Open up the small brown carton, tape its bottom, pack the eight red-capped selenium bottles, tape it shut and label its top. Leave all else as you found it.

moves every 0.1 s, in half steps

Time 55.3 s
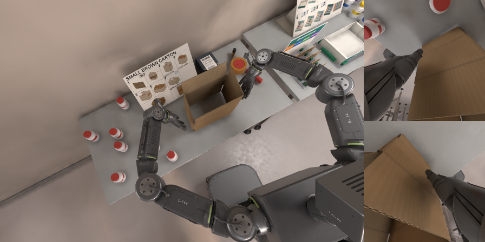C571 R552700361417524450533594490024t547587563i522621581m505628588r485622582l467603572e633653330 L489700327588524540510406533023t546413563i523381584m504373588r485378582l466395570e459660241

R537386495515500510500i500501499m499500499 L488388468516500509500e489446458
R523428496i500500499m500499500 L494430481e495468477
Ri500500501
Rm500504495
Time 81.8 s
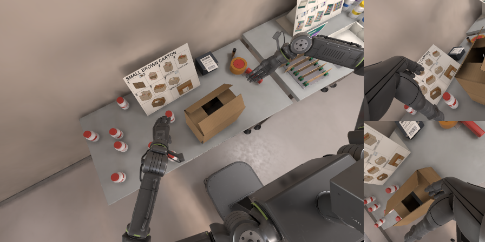C571 R562669360417523450506594534081t513489603i518589604m503589605r490590602l477587586e661634331 L471671298505594532502532405080t513510603i518411604m504411606r489410602l477413586e458639188

hold
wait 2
L501498498
hold
hold
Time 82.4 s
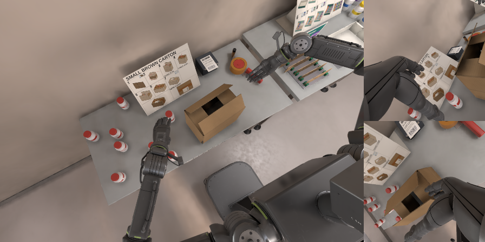C571 R562669361417523450506594534081t513489603i518589604m503589605r490590602l477587586e661634331 L471672298501594534496534406080t513510603i518411604m504411606r489410602l477413586e458639187

B506495498
B515487495
B526477491
B535468488
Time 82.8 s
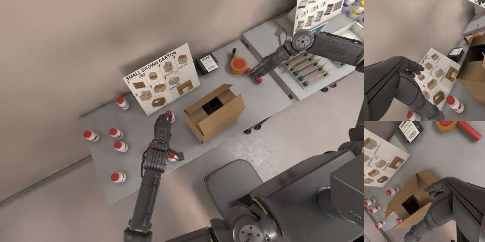C571 R565668366416524451506594535081t513489603i518589604m503589605r490590602l477587586e663634337 L473671305502594534495534406080t513510603i518411604m504411606r489410602l477413586e459639196

B543462485
L505500507500500500500 B547458484
B548457483
B546459484
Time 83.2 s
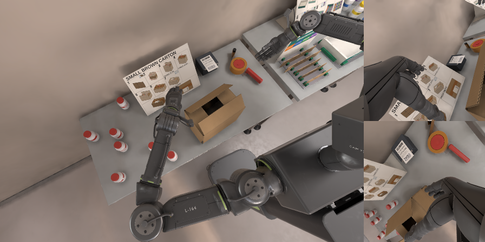C571 R578669393414523455508594534081t513489603i518589604m503589605r490590602l477587586e675634357 L483672336504594534491534406080t513510603i518411604m504411606r489410602l477413586e465639226

B541463486
B534470488
B525478491
B514488495
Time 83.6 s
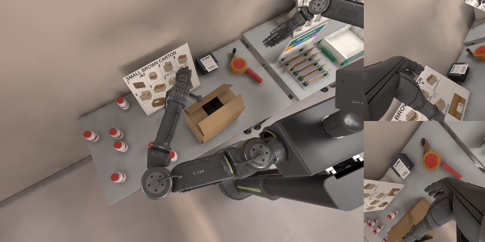C571 R590669412412523458509594533081t513489603i518589604m503589605r490590602l477587586e684634372 L493672359504594533487534407080t513510603i518411604m504411606r489410602l477413586e470639248

hold
hold
hold
hold
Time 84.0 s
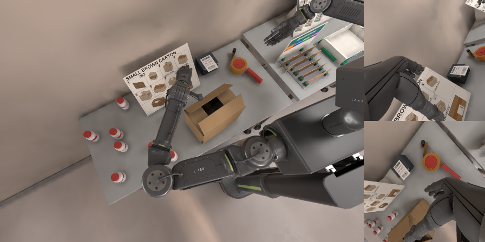C571 R590668412412524458509594534081t513489603i518589604m503589605r490590602l477587586e685633374 L493671358505594534487535407080t513510603i518411604m504411606r489410602l477413586e470639250

hold
hold
hold
hold
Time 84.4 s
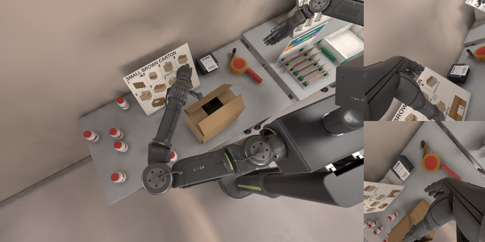C571 R590669413412523458509594533081t513489603i518589604m503589605r490590602l477587586e685634374 L493672360505594534487534407080t513510603i518411604m504411606r489410602l477413586e470639250

hold
hold
hold
hold
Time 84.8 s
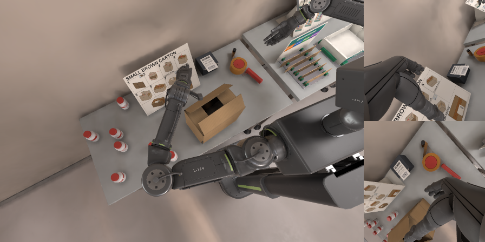C571 R590669413412523458509594534081t513489603i518589604m503589605r490590602l477587586e685634374 L493671359505594534487534407080t513510603i518411604m504411606r489410602l477413586e470639250

R501504498 L501504498
R502516496e499518502 L502516496e499518502
R502532496e499534502 L502532496e499534502
R502544496e497546501 L501542498e498546504
